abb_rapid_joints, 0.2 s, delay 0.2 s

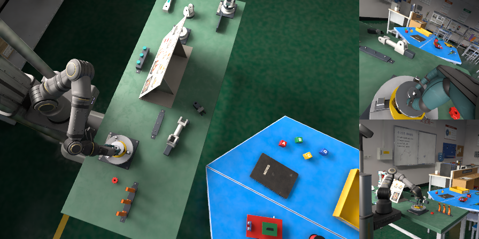R joints -41 57 -85 134 110 80 -83, 415 -100 82, 7 37 -93, 99 -16 1, 14, tips 13 20 105, 12 56 106, 6 37 56. Torso joints 511. Base. Camera 786 -223 1212, -10 30 -95, 95 30 0
MoveAbsJ [-41.4,57.3,-85.4,134.3,109.8,80.3,-83.2], vmax, fine, tool0;
g_MoveTo 13.7;
Set_thumb [13.4,19.9,104.6];
Set_index [12.3,55.6,105.7];
Set_middle [5.7,36.8,56.0];
Set_torso [511.2];
Set_base [0.0,0.0,0.0];

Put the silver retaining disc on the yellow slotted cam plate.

MoveAbsJ [-40.4,57.7,-83.4,134.5,111.3,79.8,-84.4], vmax, fine, tool0;
g_MoveTo 13.8;
Set_thumb [13.4,18.8,104.6];
Set_index [12.4,56.7,105.7];
Set_middle [5.7,36.8,55.8];
Set_base [0.0,-0.2,0.0];
